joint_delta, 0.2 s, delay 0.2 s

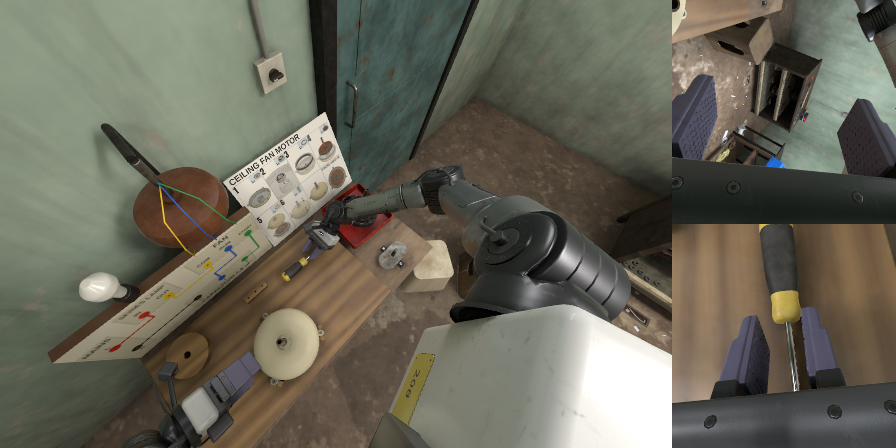R joints 19 47 -58 77 -56 39 -102, 421 -250 858, 20 80 -57, 97 -24 0, 28. L joints 60 56 -93 128 -69 30 28, 311 79 1127, -20 -86 -47, -11 -45 88, 94. Torso joints 548. Base. Camera 193 -52 1675, 23 -37 -90, -85 -53 0

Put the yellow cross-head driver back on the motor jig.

R490617497670487460584540 B500500500
